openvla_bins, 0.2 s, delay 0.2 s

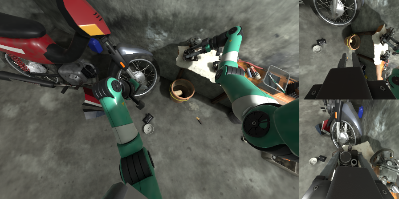R 274 -324 691, -62 -1 78, 43 -84 33, 61. L -31 -52 512, 37 -10 92, 58 -76 -31, 17. Base. Camera 578, 0 -36 -93

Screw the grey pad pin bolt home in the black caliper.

128 129 129 128 128 128 162 128 128 128 128 128 128 55 128 128 128
